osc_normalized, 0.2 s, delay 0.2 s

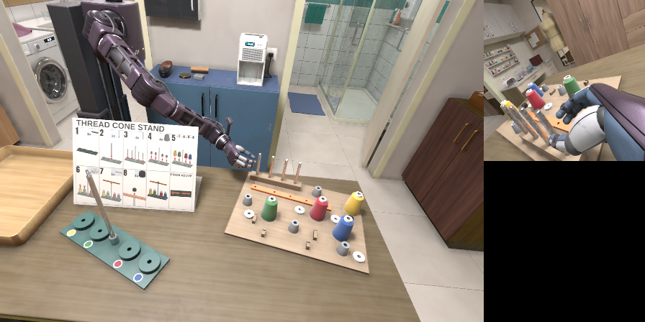R 669 -314 950, 92 9 -37, 10 -100 0, 22, tips 13 22 105, 20 56 105, 5 57 105, -8 34 56, -18 33 50. Base. Camera 677 -1061 1516, -5 79 -61, 99 12 7

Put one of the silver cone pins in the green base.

[0.020, -0.002, -0.010, 0.000, 0.000, 0.000, 0.45, 0.000, 0.000, 0.000, 0.000, 0.000, 0.000, 0.000, 0.000, 0.000, 0.000, 0.000, 0.000, 0.000, 0.000, 0.000, 0.000, 0.000, 0.000]
